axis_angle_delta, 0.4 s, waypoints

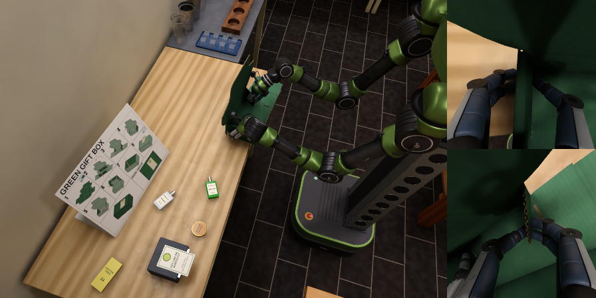R 638 -68 909, 32 -1 -95, -57 -80 -18, 0, tips 0 6 141, 12 21 145, -12 22 145. L 673 120 890, 54 -9 -84, -13 -99 2, 23, tips 0 25 144, 12 -15 146, -12 -15 146. Base. Camera 492 935 2089, 14 -51 -85, -95 -30 3

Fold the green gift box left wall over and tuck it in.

right position: 0.0 0.0 -0.4; rotation: 0.96 -0.27 -0.13 0.3; thumb: 0.0 1.4 -0.9; index: 0.0 -1.2 -0.4; middle: 0.0 -1.5 -0.4
left position: 0.0 0.4 0.4; rotation: -0.84 0.08 -0.54 7.5; gripper: 0.0; thumb: 0.0 -2.1 -0.8; index: 0.0 1.9 -0.8; middle: 0.0 1.9 -0.8
base: 0.0 0.0 0.0
